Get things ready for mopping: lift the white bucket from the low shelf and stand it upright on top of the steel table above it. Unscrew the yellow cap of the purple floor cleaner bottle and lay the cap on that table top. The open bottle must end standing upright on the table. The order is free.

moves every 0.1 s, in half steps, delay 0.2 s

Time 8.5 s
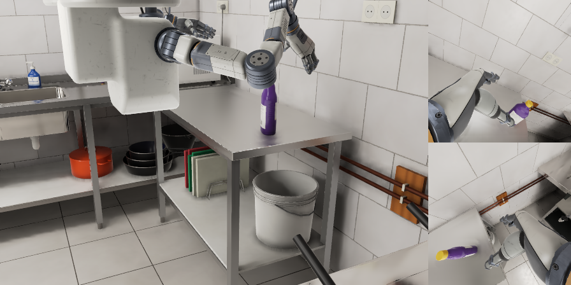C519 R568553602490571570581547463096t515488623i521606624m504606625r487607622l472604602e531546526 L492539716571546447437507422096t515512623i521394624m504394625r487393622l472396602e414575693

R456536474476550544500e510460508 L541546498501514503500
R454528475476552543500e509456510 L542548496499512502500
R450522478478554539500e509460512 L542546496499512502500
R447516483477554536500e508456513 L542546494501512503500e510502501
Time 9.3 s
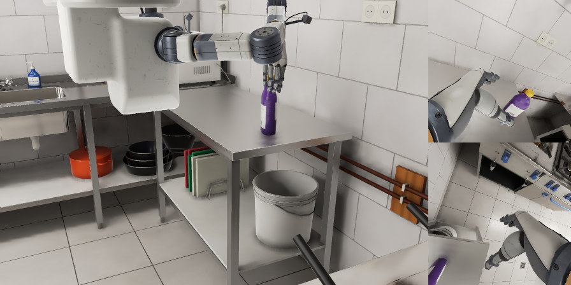C519 R547564593491586550493550413096t515488623i521606624m504606625r487607622l472604602e535529531 L510559713557548433423505437096t515512623i521394624m504394625r487393622l472396602e421578693

R441492517479562531500e500450523 L542546489499512502500
R443488524480562527500e501456528 L542544489502512501500
R447486530481562525500 L543544487502512501500
R450486540481564523500 L543544487499512502500
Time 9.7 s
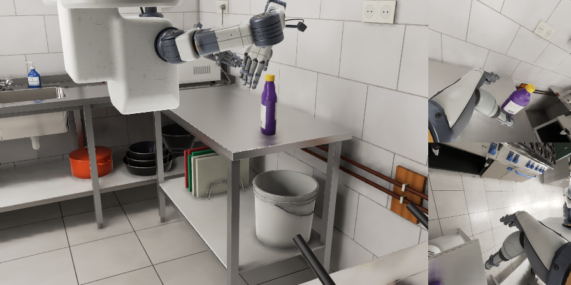C519 R534563596493592539446529421096t515488623i521606624m504606625r487607622l472604602e535519536 L519569711550548428417504445096t515512623i521394624m504394625r487393622l472396602e428579693

R456488548482566521500 L543546487499510502500
R460488552483566519500 L543546487501510503500
R465488556481566517500 L543544486501510503500
R474490561482566515500 L541544485501510503500
